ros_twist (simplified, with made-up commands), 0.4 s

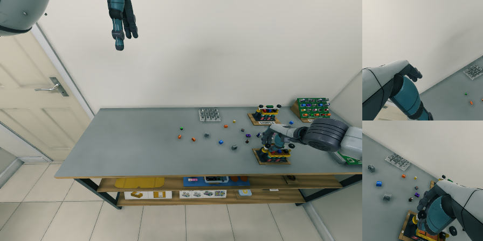R 555 -444 111, 0 0 -100, 100 -10 0, 19, tips 18 37 153, 35 76 155, 9 76 155. L 655 159 553, 0 0 -100, -100 0 0, 119, tips 21 14 152, 30 -130 154, 6 -130 154. Base. Camera 187 -2 648, 72 -1 -70, -2 -100 0

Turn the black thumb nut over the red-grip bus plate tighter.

right_twist: {linear: {x: 0.000, y: 0.000, z: 0.000}, angular: {x: 0.00, y: 0.00, z: 0.00}}
right_gripper: {position: 0.032}
right_thumb: {thumb_x: 0.006, thumb_y: -0.008, thumb_z: 0.000}
right_index: {index_x: -0.003, index_y: 0.013, index_z: -0.001}
right_middle: {middle_x: 0.000, middle_y: 0.014, middle_z: 0.000}
left_twist: {linear: {x: 0.000, y: 0.000, z: 0.000}, angular: {x: 0.00, y: 0.00, z: 0.00}}
left_gripper: {position: 0.119}
left_thumb: {thumb_x: 0.000, thumb_y: 0.000, thumb_z: 0.000}
left_index: {index_x: 0.000, index_y: 0.000, index_z: 0.000}
left_middle: {middle_x: 0.000, middle_y: 0.000, middle_z: 0.000}
cmd_vel: {linear: {x: 0.000, y: 0.000}, angular: {z: 0.000}}
